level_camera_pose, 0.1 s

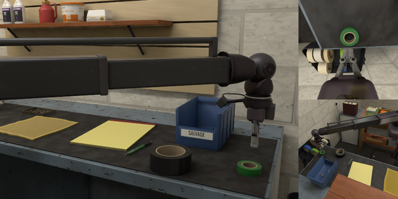R 272 274 746, 0 100 0, 45 0 90, 0. Camera 359, 0 21 98, 100 0 0
R568569436500600500545500590000

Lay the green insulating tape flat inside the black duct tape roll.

R568575436500600500545500590000
